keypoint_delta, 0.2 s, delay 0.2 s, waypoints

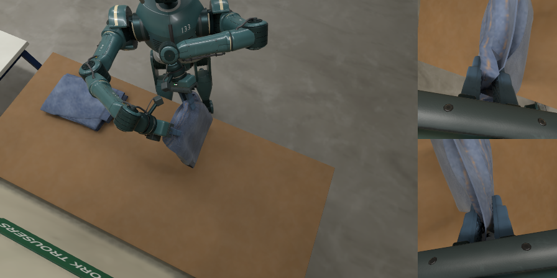R -119 779 287, 55 83 10, 79 -49 -37, 15. L -69 778 394, 28 81 -51, -79 50 36, 15. Base. Camera 1181, 0 95 32, 100 0 0

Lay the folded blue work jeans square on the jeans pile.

R490497506515493487500500491 L505494505504493492489501496 B500500500
